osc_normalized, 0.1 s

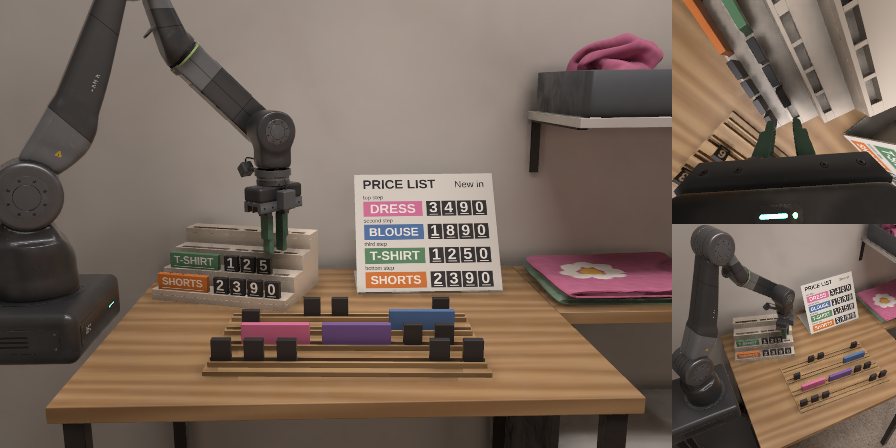R 482 109 917, 0 0 -100, 67 74 0, 24. Base. Camera 572 -1167 1225, 2 98 -20, 100 -3 -1

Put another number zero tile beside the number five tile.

[0.039, -0.037, 0.004, 0.001, -0.001, -0.211, 0.57, 0.000, 0.000, 0.000]
